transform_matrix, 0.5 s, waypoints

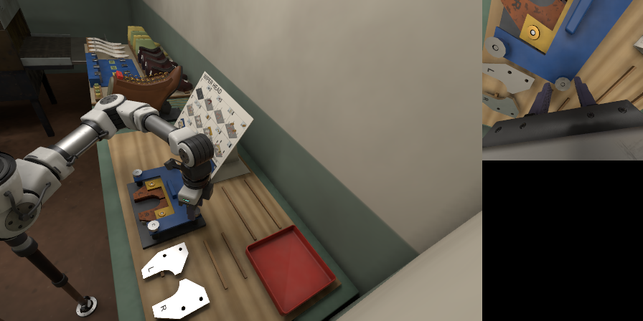R 647 -50 94, 1 0 -100, 63 78 0, 44. Base. Camera 533 -443 649, 39 65 -65, 91 -40 15
matrix: -0.778 0.628 0.005 0.647 0.628 0.778 -0.002 -0.050 -0.005 0.002 -1.000 0.094; gripper: 0.044
base: 0.000 0.000 0.000

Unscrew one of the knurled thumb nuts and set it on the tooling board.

matrix: -0.778 0.629 0.001 0.647 0.629 0.778 -0.006 -0.050 -0.004 -0.005 -1.000 0.086; gripper: 0.004
